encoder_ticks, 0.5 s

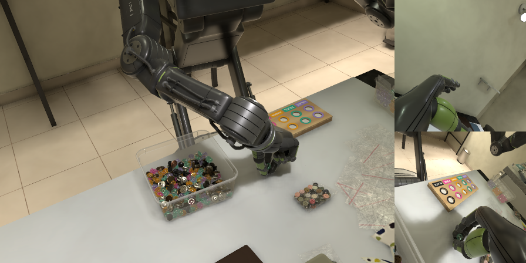R joints 61 10 -52 48 84 -95 -93, 523 -62 20, 0 -1 -100, -54 84 -1, 2, tips 15 36 125, 24 53 126, 6 51 125, -10 40 65, -21 39 59. L joints 38 39 -16 120 46 -44 89, 544 133 390, 38 -92 -11, -91 -35 -22, 96, tips 15 12 123, 21 -106 124, 4 -106 125, -13 -107 122, -28 -104 102. Torso joints 343. Camera 1066 -311 602, -77 15 -62, 26 96 -9
2744,2165,1461,2596,3003,964,987,2,15,36,125,24,53,126,6,51,125,-10,40,65,-21,39,59,2482,2487,1870,3413,2574,1547,3057,96,15,12,123,21,-106,124,4,-106,125,-13,-107,122,-28,-104,102,343

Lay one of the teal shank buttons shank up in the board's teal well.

2751,2168,1465,2607,3006,954,998,0,15,44,123,23,48,125,6,48,124,-10,41,64,-21,40,58,2482,2487,1870,3413,2574,1547,3057,96,15,12,123,21,-106,124,4,-106,125,-13,-107,122,-28,-104,102,343
